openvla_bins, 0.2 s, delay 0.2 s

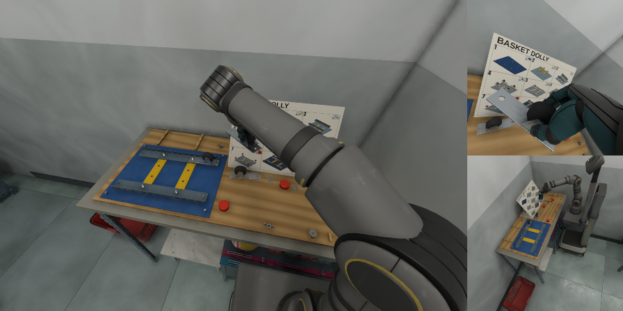R 41 -56 511, -9 60 79, 80 -43 42, 23, tips 12 21 104, 19 56 105, 5 56 105. Base. Head 11 45. Camera 1495, 0 -71 -71

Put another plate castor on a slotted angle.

98 148 141 128 110 110 25 128 128 128 128 128 128 128 128 128 128 128 128 128 128
